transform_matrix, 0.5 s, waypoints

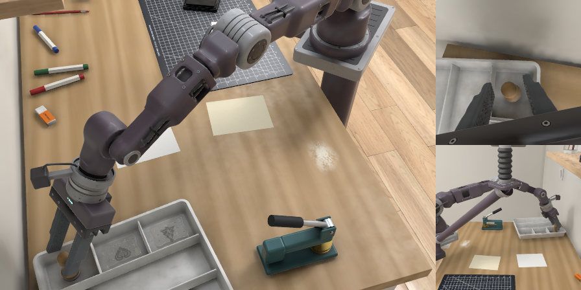R 769 -236 69, 50 -18 -85, -34 -94 0, 46. Camera 981 193 824, -56 -32 -76, -49 87 -1
matrix: 0.797 -0.343 0.497 0.769 -0.293 -0.939 -0.179 -0.236 0.528 -0.003 -0.849 0.069; gripper: 0.046

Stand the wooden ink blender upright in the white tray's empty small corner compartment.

matrix: 0.798 -0.343 0.495 0.721 -0.293 -0.939 -0.178 -0.218 0.526 -0.003 -0.850 0.143
